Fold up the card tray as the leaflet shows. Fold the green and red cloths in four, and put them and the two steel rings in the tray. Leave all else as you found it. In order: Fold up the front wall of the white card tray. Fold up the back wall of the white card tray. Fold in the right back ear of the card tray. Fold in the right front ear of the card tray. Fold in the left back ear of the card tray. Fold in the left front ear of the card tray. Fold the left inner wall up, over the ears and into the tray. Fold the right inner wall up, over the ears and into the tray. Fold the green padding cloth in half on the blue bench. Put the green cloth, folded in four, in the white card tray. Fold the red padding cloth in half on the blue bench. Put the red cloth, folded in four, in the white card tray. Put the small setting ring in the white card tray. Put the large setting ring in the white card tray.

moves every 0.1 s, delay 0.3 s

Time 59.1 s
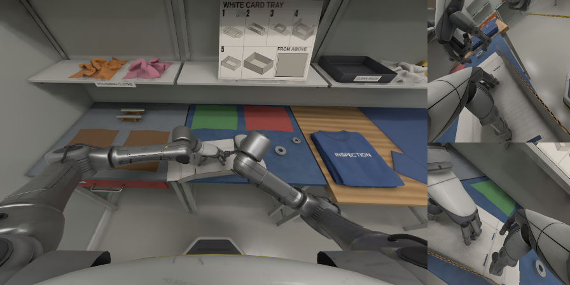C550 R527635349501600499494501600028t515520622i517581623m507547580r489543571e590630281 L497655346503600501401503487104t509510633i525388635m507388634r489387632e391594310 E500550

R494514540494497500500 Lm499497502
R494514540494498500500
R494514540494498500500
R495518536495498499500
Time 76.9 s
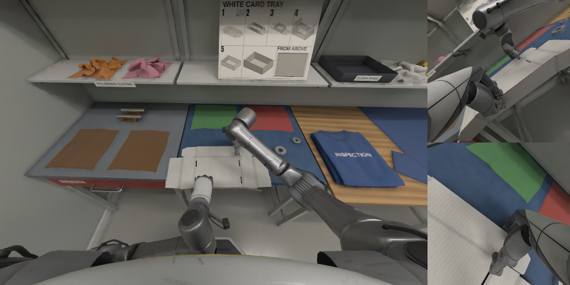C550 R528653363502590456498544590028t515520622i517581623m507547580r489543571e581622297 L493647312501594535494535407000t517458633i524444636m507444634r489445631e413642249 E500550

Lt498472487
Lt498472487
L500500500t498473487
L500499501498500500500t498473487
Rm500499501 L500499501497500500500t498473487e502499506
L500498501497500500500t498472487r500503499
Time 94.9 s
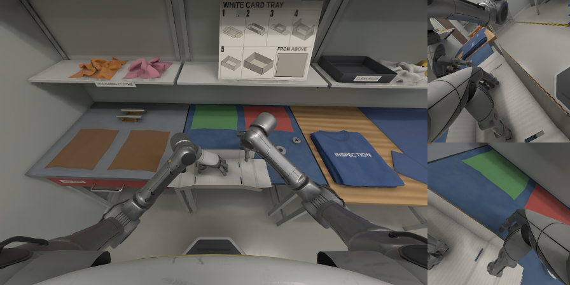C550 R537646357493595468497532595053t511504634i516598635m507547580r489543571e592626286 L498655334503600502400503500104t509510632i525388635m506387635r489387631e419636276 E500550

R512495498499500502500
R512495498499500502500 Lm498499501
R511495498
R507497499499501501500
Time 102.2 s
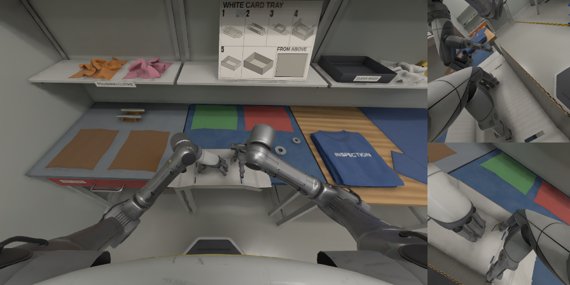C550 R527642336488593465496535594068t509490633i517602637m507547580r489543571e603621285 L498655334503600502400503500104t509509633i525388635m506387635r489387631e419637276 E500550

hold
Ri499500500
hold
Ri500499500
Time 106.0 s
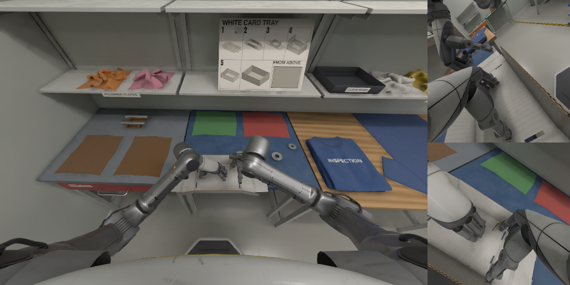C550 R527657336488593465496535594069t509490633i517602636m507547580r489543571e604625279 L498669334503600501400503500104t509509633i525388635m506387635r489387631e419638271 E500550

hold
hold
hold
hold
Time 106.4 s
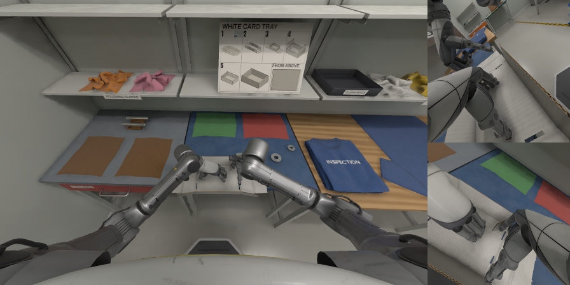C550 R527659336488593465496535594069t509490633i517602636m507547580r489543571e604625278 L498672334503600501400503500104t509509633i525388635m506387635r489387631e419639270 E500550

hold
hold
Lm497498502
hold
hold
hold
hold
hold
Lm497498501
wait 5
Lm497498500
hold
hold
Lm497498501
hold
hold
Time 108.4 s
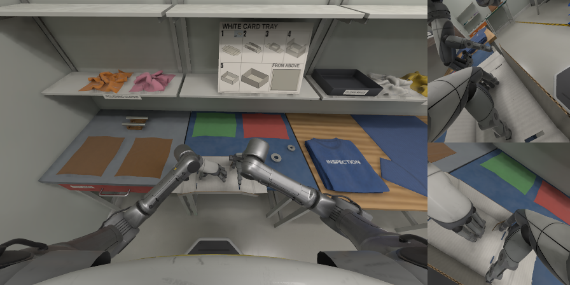C550 R527659336488593465496535594069t509490633i517602636m507547580r489543571e604625278 L498672334503600501400503500104t509509633i525388635m506387635r489387631e419639270 E500550

Lm497498502
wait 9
R506499496
R513499493
R519499493
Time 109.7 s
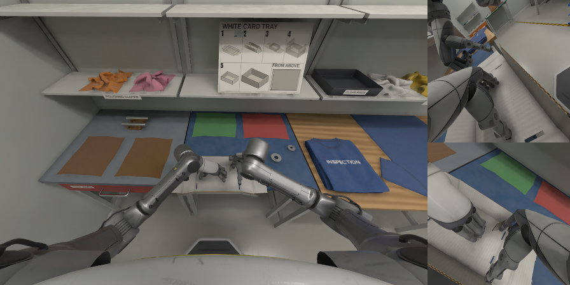C550 R527659336488593465496535594069t509490633i517602636m507547580r489543571e604625278 L498672334503600502400503500104t509509633i525388635m506387635r489387631e419639270 E500550

R522499496i500507499
R523500501i500509498
R524501504i500508498
R523498505504499500500
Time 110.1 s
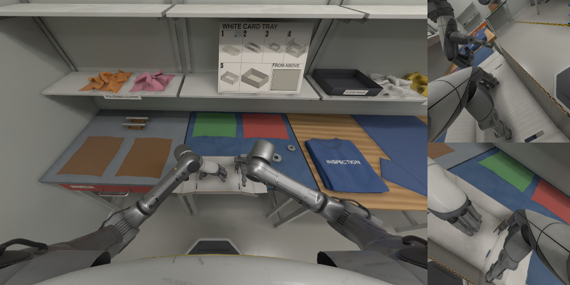C550 R533659333488593466496534594069t509490633i517603636m507547580r489543571e608624274 L498672334503600502400503500104t509509633i525388635m506387635r489387631e419639270 E500550

R522496500508499500500
R513492486513499501500
R503489472517499501500
R499487464519499501500
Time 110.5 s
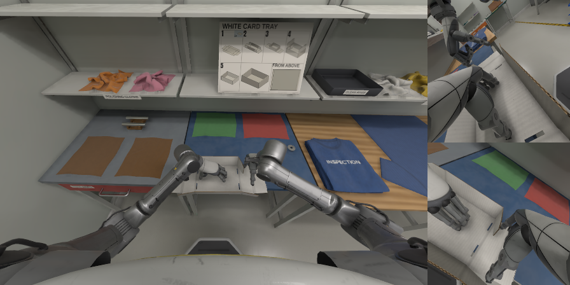C550 R543658335488594469495531595072t509490633i517610635m507547580r489543571e615621270 L498672334503600501400503500104t509509633i525388635m506387635r489387631e419639270 E500550

R497489465519499502500
R496497474519499502500
R495505484519499502500
R494512492519499502500 L500510500
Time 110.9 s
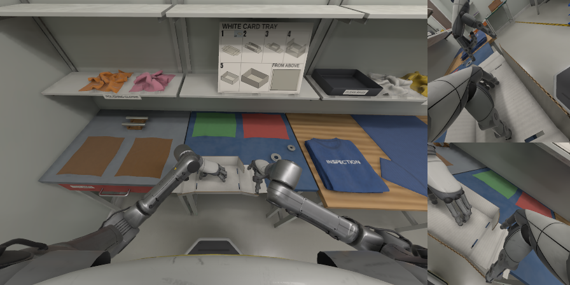C550 R545654326487599489494510599073t509490633i517610635m507547580r489543571e621622253 L498672334503600502400503500104t509509633i525388635m506387635r489387631e419639270 E500550

R493516496520499502500e488506452
R493517497520499502500e483506453
R494517497518498502500
R496512498512499501500
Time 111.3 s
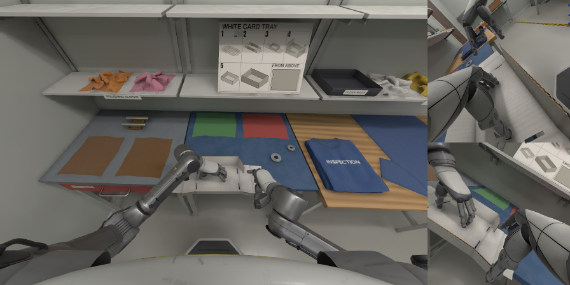C550 R543656320485597520492479597072t509490633i517610635m507547580r489543571e619625231 L498672334503600501400503500104t509509633i525388635m506387635r489387631e419639270 E500550

hold
R499502501501500501500
hold
R500500500
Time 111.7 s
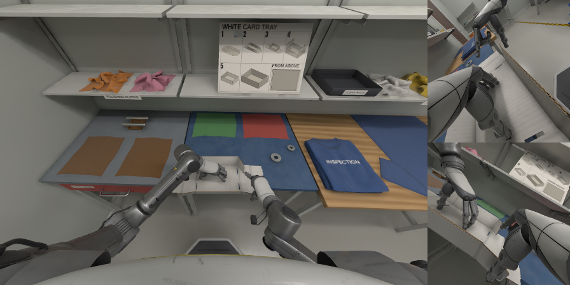C550 R541661320483590539491459591072t509490633i517610635m507547580r489543571e612627215 L498672334503600502400503500104t509509633i525388635m506387635r489387631e419639271 E500550

hold
Lm498497501
hold
hold
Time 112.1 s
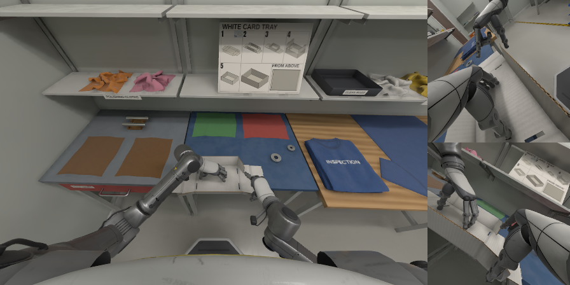C550 R540661320483590540491458590072t509490633i517610635m507547580r489543571e611628213 L498672334503600502400503500104t509509633i525388635m506387635r489387631e419639270 E500550

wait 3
Lm497497501
R500500501
R502498508
R504497515
R505497517
R503497516
R501497515
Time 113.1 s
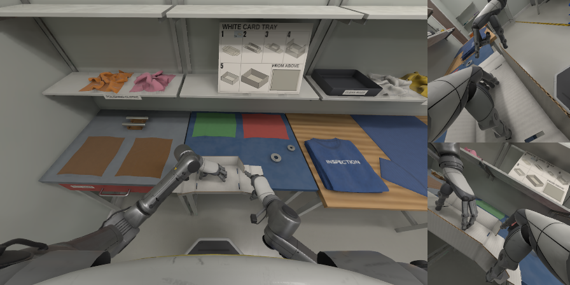C550 R541661322483590540491458590072t509490633i517610635m507547580r489543571e612628215 L498672334503600502400503500104t509509633i525388635m507387635r489387631e419639270 E500550

R499497516
R497497515
R494496514
R492497513e498504519
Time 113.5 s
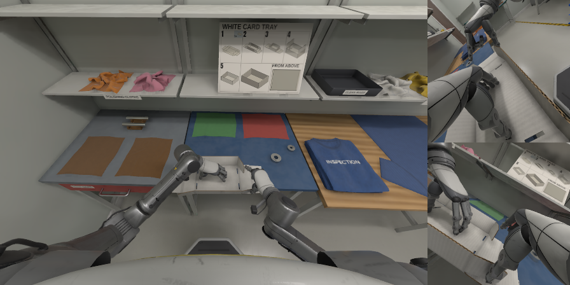C550 R542659329482590540491458590073t509489633i517610635m507547580r489543571e613628221 L498672334503600502400503500104t509509633i525388635m507387635r489387631e419639270 E500550

R491497512t500503501e497504518
R489497511
R487498509
R486498507t501504501
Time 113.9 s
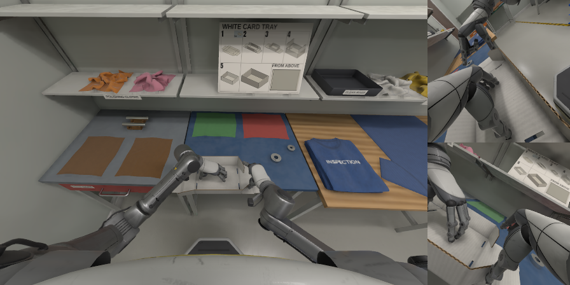C550 R539658335483590540491458590074t509488632i517610635m507547580r489543571e612630229 L498672334503600502400503500104t509509633i525388635m507387635r489387631e419639270 E500550

R486499505
R485499503
R485500501
R485500499
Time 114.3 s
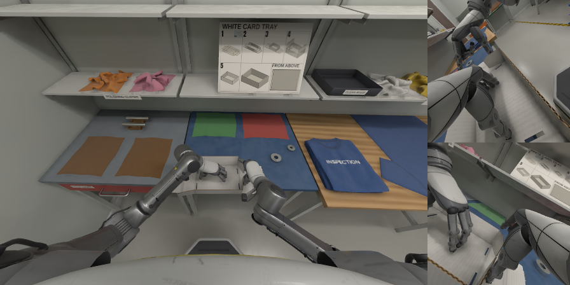C550 R534657338483590540491458590072t509490633i517610635m507547580r489543571e608633234 L498672334503600502400503500104t509509633i525388635m507387635r489387631e419639270 E500550

R485501497
R486501495t500502500
R487502493
R492501495t500502500e495502499
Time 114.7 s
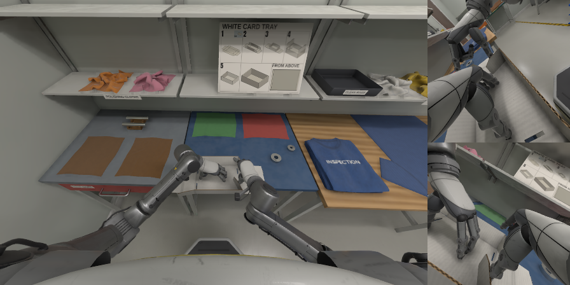C550 R527657338483590540491458590071t509492633i517610635m507547580r489543571e603636237 L498672334503600502400503500104t509509633i525388635m507387635r489387631e419639270 E500550

R497501498
R500500500
hold
hold
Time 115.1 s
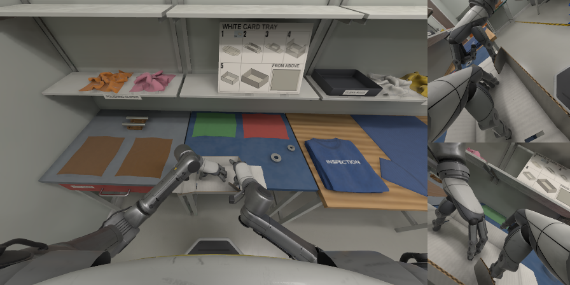C550 R523658336483590540491458590068t509494633i517610635m507547580r489543571e599638236 L498672334503600502400503500104t509509633i525388635m507387635r489387631e419639270 E500550

Lm496497501
hold
hold
hold
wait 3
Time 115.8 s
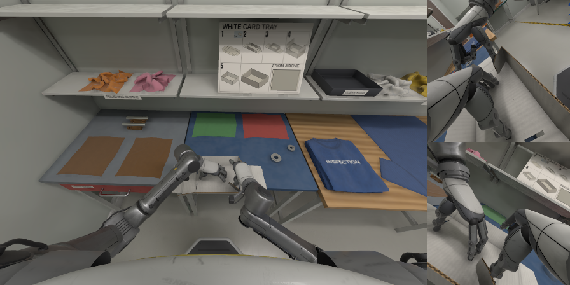C550 R523658336483590540491458590068t509495633i517610635m507547580r489543571e599638236 L498672334503600502400503500104t509509633i525388635m506387635r489387631e419639270 E500550

hold
hold
hold
hold
hold
hold
hold
hold
Lm497498501
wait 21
Lm497498502
hold
hold
hold
hold
hold
Lm497498501
hold
hold
hold
hold
hold
hold
hold
hold
hold
Lm497498500
hold
hold
R506499504 Lm497498501
R513499507
R519499506 Lm497498502
R522499504t500498500
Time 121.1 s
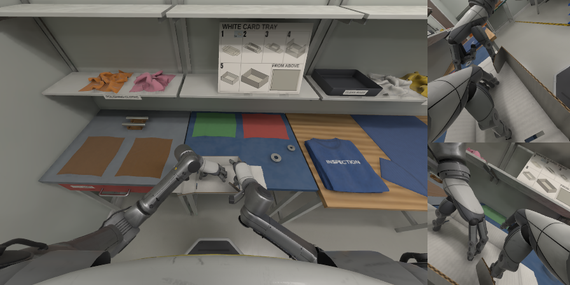C550 R523658336483590540491458590068t509495633i517610635m507547580r489543571e599638236 L498672334502600501400502500104t509509633i525388635m506387634r489387631e419639270 E500550

R523499500t499496500
R522499496t499496500e520489493 L500507499
R518493493499499499500e522487496 L498492499
R515485493498497499500 L496476500499498503500
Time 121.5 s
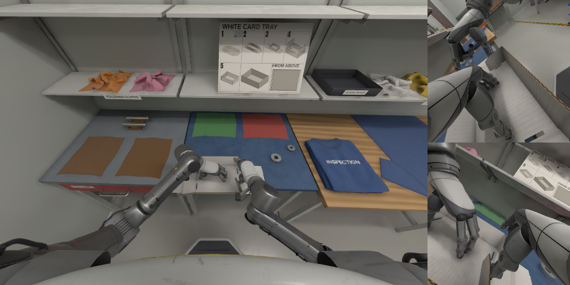C550 R530657338482590540491458590069t509494633i517610635m507547580r489543571e604635236 L498672334502600501400502500104t509509633i525388635m506387635r489387631e419639270 E500550

R507483495497495498500 L493469503500494502500t500502500m501501500
R499485497495493496500 L489472504500489501500t499504500m503502499
R494486499494491495500 L486476505499486501500
R493486501493491496500 L484479507499484501500
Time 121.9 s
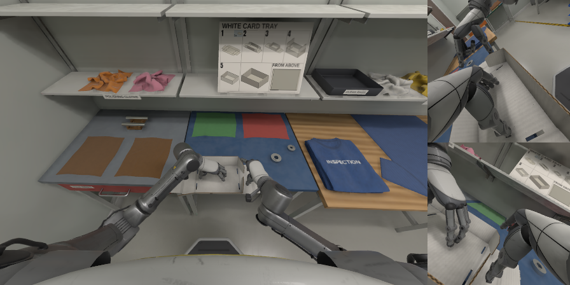C550 R538654335482591538489460591072t509490633i517610635m507547580r489543571e613629233 L497668333501600501400501499103t509506633i525388635m504385636r489387631e418638270 E500550

R494486501493491496500 L484480508500484500500
R495488500494491496500 L486482506500486500500
R496492499496494497500 L491488503500491500500
R498496499
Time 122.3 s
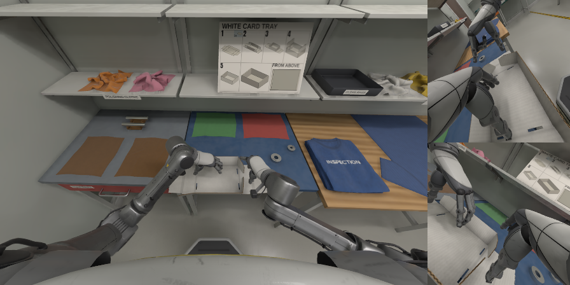C550 R537649335484594529477468592072t509490633i517610635m507547580r489543571e621623245 L491657336500600500402500480104t509510633i525388635m506387635r489387631e417638270 E500550

hold
hold
R500500499
hold
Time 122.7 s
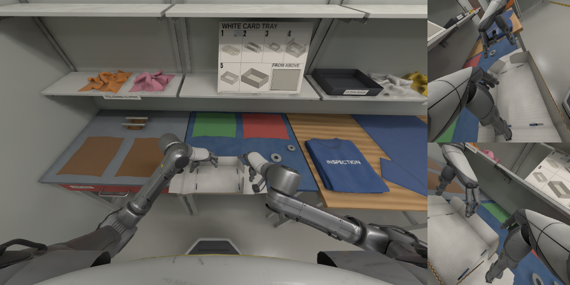C550 R535645335485597522467475591072t509490633i517610635m507547580r489543571e624618254 L487652338500600500406500466104t509510633i525388635m507387635r489387631e417639269 E500550

L499500499
R499499498 Le503501499
hold
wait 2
Rm500500501
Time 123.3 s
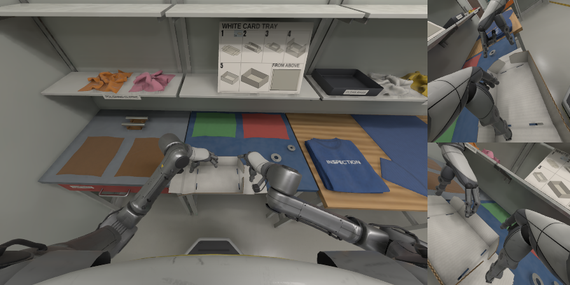C550 R535645335485597522467475591072t509490633i517610635m507547580r489543571e624618253 L487652338500600500406500466104t509510633i525388635m507387635r489387631e417639269 E500550

Ri502502500m499501512r500499506
Ri505502500m498512535r499502528
Ri507502500m499543550r498523552
Ri506501500m500556542r498559553
Rm501547519r500561532
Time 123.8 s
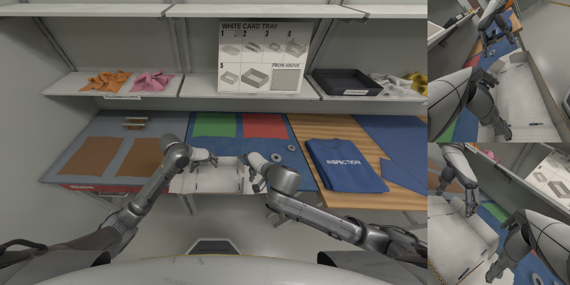C550 R535645334485597522468475591073t509490633i518611635m506547587r489542575e624618253 L487652338500600500406500466104t509510633i525388635m507387635r489387631e418639268 E500550

Rm501525502r501542508
Rm501513499r501518498
Ri500501500r501510499
hold
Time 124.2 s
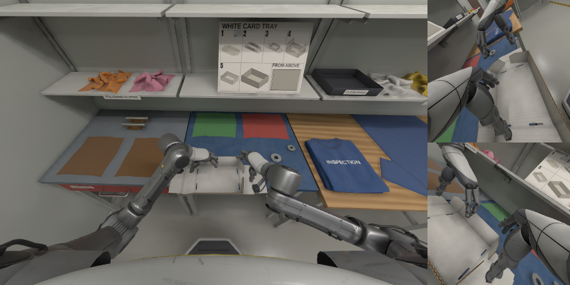C550 R535645335485597522467475591101t509490633i525612635m506603636r488599633e624618253 L487652338500600500406500466104t509510633i525388635m507387635r489387631e418639268 E500550

R498500499500497499500t501506500i500497500m500492500r500495500 L497499501499497501500
R495500500499490498500t501509501i500493501m500488501r500489500 L492498504498491501500
R494500500498485497500t502511500i500491500m500487500r500489500 L489497507496486501500
R493499501498484496500t502510500i500490500m500490500r500491500 L488496507496485501500
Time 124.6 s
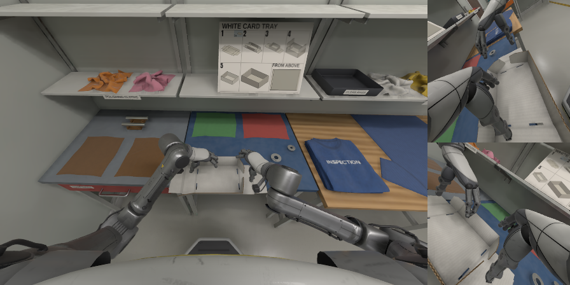C550 R535645335485597522467475591104t509490633i525612635m507612635r489612632e624618253 L487652338500600500406500466104t509510633i525388635m507387635r489387631e418639268 E500550

R493499501498484496500t502511500i500490500m500490500r500491500 L487496507496485502500
R493499500498484496500t502511500i500490500m500495500r500490500 L487496507496485502500
R492500499498484497500t501505500i500490500m500495500r500496500e509473528 L487496507496486502500
R492500500498484497500t501504500i500496500m500496500r500495500e507472529 L488496507496486502500
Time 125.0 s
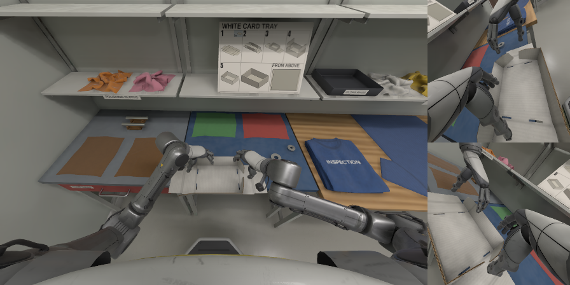C550 R533646335487598516448479583078t511504634i525600635m506597635r489598632e628611261 L483651341499600494414496448104t509510633i525388635m507387635r489387631e419639268 E500550

R493499501497484496500t500502500i500496500e505474528 L488496507495485502500
R493499500497484496500t500507500i500497500e502475528 L487496507495485502500
R493499500498484497500t500501500i500499500 L487496507496485502500e494496509
R492499500498484497500i500499500 L488496507496486502500e490495510
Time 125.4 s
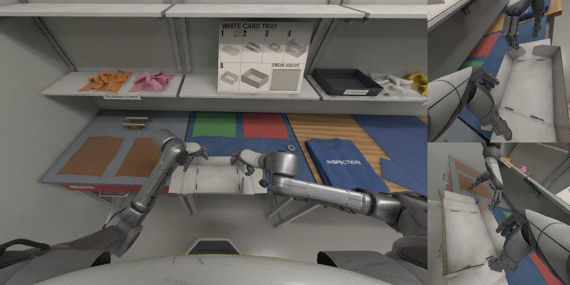C550 R530646335489599512431484571063t512511634i525590636m506591635r489591632e632601272 L478650344498599488426490434104t509510633i525388635m507387635r489387631e421639269 E500550

R492499500498484496500 L487496507496486502500e496496509
R493499500497484496500 L487496507496485501500
R493499500497484496500 L487496507496485501500
R493499500498484496500 L487496507496486502500
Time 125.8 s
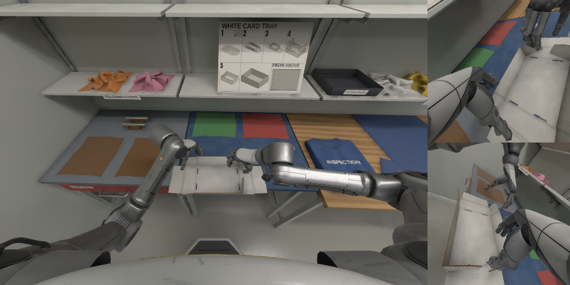C550 R527647335493600506414491550058t513514634i525588636m506589635r489589632e633591283 L472648347499598480445483418104t509510633i525388635m507387635r489387631e421638272 E500550

R491501500498484497500 L487496506495486502500
R490506500498484497500 L487496506495485502500e502496510
R488513499499484498500 L489502506496486502500e493495509
R487520499499483499500 L490511506496486502500e491497504
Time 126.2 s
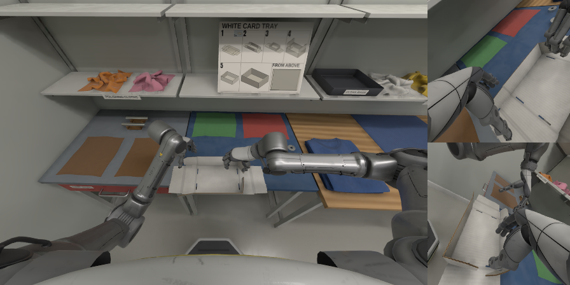C550 R525647335498600502404498529059t512513634i525588636m506589635r489589632e630581294 L467647350502596473464476410104t509510633i525388635m507387635r489387631e422637274 E500550

R488528499499487500500 L493522504496487502500
R492535499500493500500 L496533501497488501500
R496532498 L499530499498492501500
R499515498 L500515498
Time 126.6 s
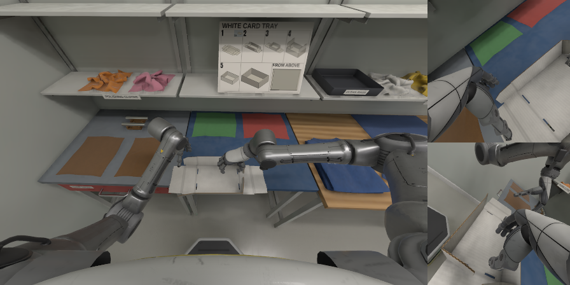C550 R520654335500600500400500505059t512513634i525588636m506589635r489589632e623577304 L463650353506594468485469406104t509510633i525388635m507387635r489387631e421636277 E500550

hold
R500499499 L500500499501500500500
hold
hold
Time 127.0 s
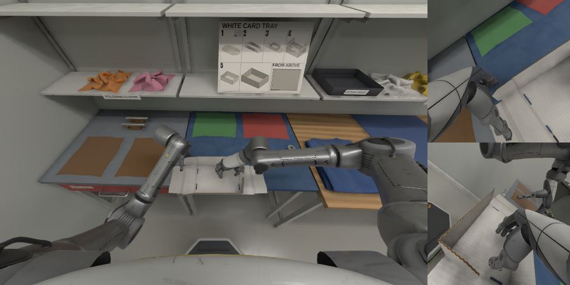C550 R518664335500600499400500501059t512513634i525588636m506589635r489589632e618583305 L463659353508593465494466406104t509510633i525388635m507387635r489387631e422638273 E500550

hold
hold
R499498499 L500498498
hold
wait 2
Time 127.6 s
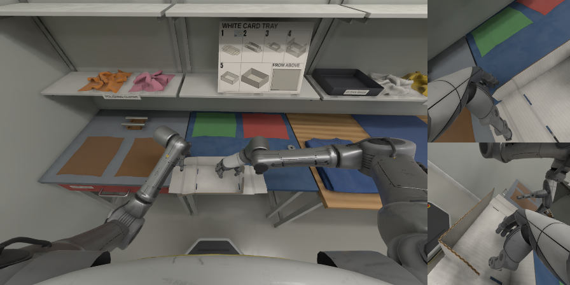C550 R518664335500600500400500501059t512513634i525588636m506589635r489589632e619583305 L463660353508594466495466406104t509510633i525388635m507387635r489387631e423638273 E500550

R500505499
R500510499
R500513499
R499512500
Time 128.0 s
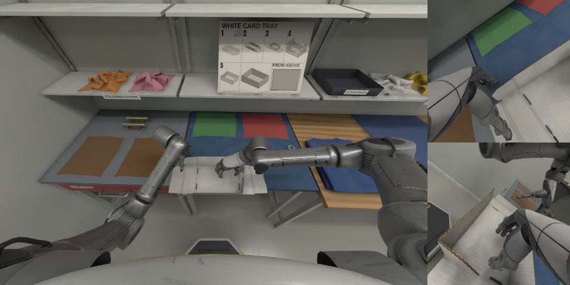C550 R518664335500600500400500501059t512513634i525588636m506589635r489589632e619583305 L463659353508594466495466406104t509510633i525388635m507387635r489387631e423638273 E500550

R499510499
R500507499
R500506499
R500506499 L499499498
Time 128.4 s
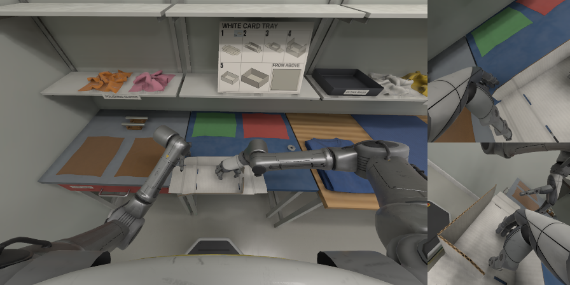C550 R518669335500600499400500501059t512513634i525588636m506589635r489589632e617585305 L463659353508594466495466406104t509510633i525388635m507387635r489387631e423638273 E500550

R500507499i500501500 L499501492
R500509499 L498503485
R501509499 L498504481
Rt500501501 L498503481
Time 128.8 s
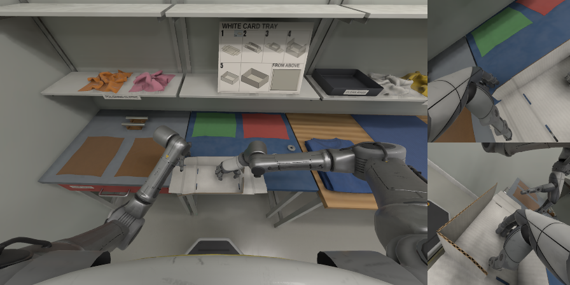C550 R518672336499600500400499501058t512513634i525587635m507588635r489589632e617587305 L463659353508594466495466406104t509510633i525388635m507387635r489387631e423638273 E500550

Ri501503501m500502501 L499501483
Rt500502501m500503501 L500498485
Ri501504500 L502497486
L504496486
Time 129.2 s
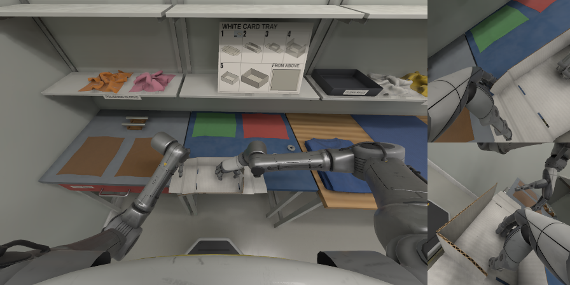C550 R518672336500600500400500501058t512513634i525587635m506587635r489589632e617587306 L462661345508594466495467406104t509510633i525387634m507387635r489387631e422640267 E500550

Rm500503501 L506496487
Rt500501500i500504500 L508496488
L510497490
Ri500504501 L511497491i501503501e497499501
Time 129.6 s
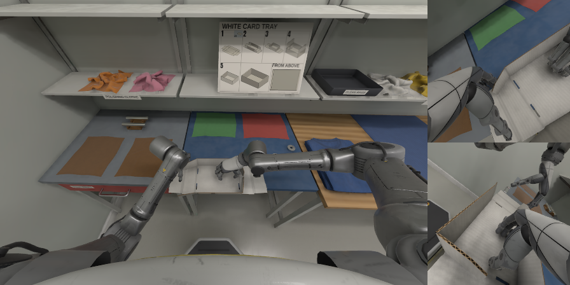C550 R518672336500600500400500501058t512513634i525587635m507588635r489589632e617587306 L463660340508594466495467406104t509510633i525387634m507387635r489387631e422642263 E500550

L512498492i501504501e490497505
Ri500504501m500503502 L513498493i501505501e495498505
L514498496i500506502
Ri500505500 L514499498i500507502
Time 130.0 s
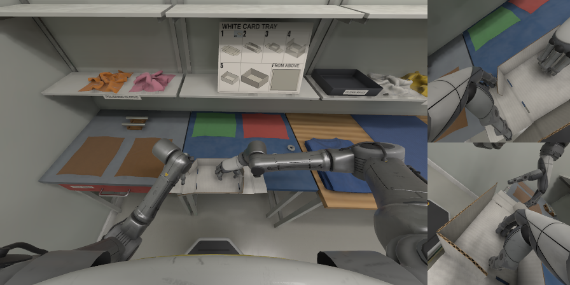C550 R518672336500600500400500501058t512513634i525588635m507588635r489589632e616587306 L467658335508594466495467406104t509510633i525387634m507387635r489387631e422642261 E500550

Rm499504501 L514500499i500508502
Ri500506500 L514500501i500504501e501497509
L514500503i501503501e495495514
Rt500501500m500504501 L513501505i501500500e498496514
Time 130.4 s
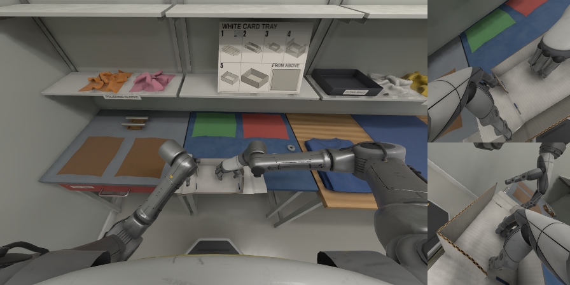C550 R518672336500600500400500501058t512513634i525588636m507588635r489589632e617587306 L473658334508594466495467406103t509510633i524394636m507387635r489387631e423642263 E500550

Ri500503500 L512502507i501500500e505498511
Rm500505502 L511501508i500498499e507498509
L506501505
L502500501i500495499
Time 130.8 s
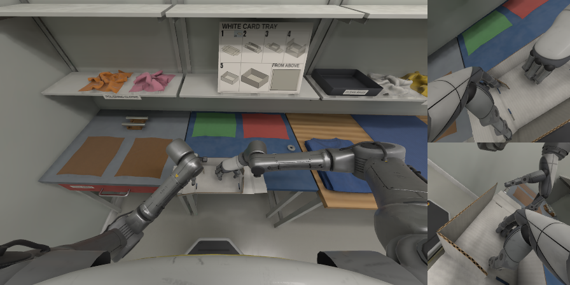C550 R518671336500600500400500501059t512513634i525589635m506588635r489589632e617587306 L479658335508594466495466406101t509510633i525398637m507387635r489387631e423640267 E500550

Li500493499
Li500492498
Ri500502501 Li500494498
Li501495498
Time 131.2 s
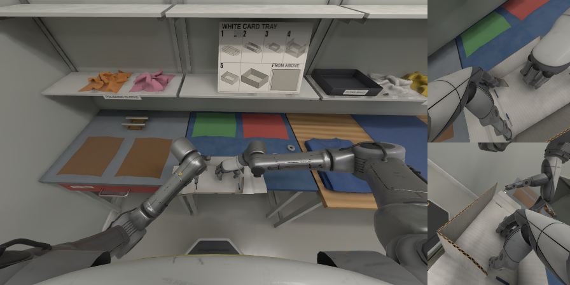C550 R518672336500600500400500501059t512513634i525589635m506588635r489589632e617587306 L482659337508594466495466406102t509510633i524396637m506387635r489387631e424640269 E500550

hold
Ri501502500m500506501 Li501492497
L499500500i501492497
L499501501i501492497
